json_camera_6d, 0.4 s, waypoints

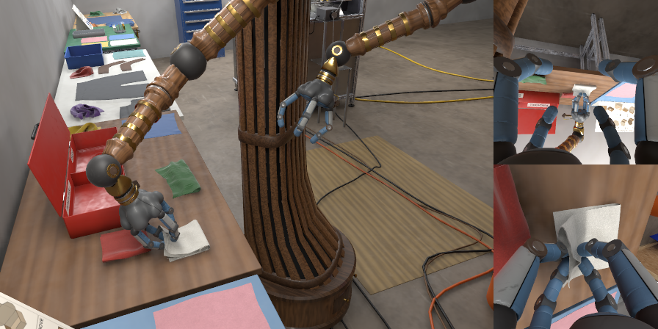R -228 210 1064, 44 69 58, 83 -5 -56, 16, tips 0 -19 179, 17 0 178, 0 17 178, -18 0 178. L 175 -115 1246, -45 88 15, 89 46 -4, 99, tips 0 59 179, 60 0 179, 0 -60 179, -60 0 179. Base. Camera 1599, -3 -86 -51
{"right": {"position": [-0.228, 0.210, 1.064], "rotation": [0.355, -0.724, 0.591, 0.826, -0.054, -0.562], "gripper": 0.016, "thumb": [0.000, -0.019, 0.179], "index": [0.017, 0.000, 0.178], "middle": [0.000, 0.017, 0.178], "ring": [-0.018, 0.000, 0.178]}, "left": {"position": [0.175, -0.115, 1.246], "rotation": [0.107, -0.116, 0.987, 0.888, 0.458, -0.043], "gripper": 0.099, "thumb": [0.000, 0.059, 0.179], "index": [0.060, 0.000, 0.179], "middle": [0.000, -0.060, 0.179], "ring": [-0.060, 0.000, 0.179]}, "base": [0.000, 0.000, 0.000]}

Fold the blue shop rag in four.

{"right": {"position": [-0.234, 0.212, 1.063], "rotation": [0.380, -0.679, 0.628, 0.851, -0.008, -0.525], "gripper": 0.035, "thumb": [0.000, -0.029, 0.179], "index": [0.029, 0.000, 0.179], "middle": [0.000, 0.029, 0.179], "ring": [-0.029, 0.000, 0.180]}, "left": {"position": [0.175, -0.115, 1.247], "rotation": [0.107, -0.116, 0.987, 0.888, 0.458, -0.043], "gripper": 0.100, "thumb": [0.000, 0.060, 0.179], "index": [0.060, 0.000, 0.179], "middle": [0.000, -0.060, 0.179], "ring": [-0.060, 0.000, 0.179]}, "base": [0.000, 0.000, 0.000]}
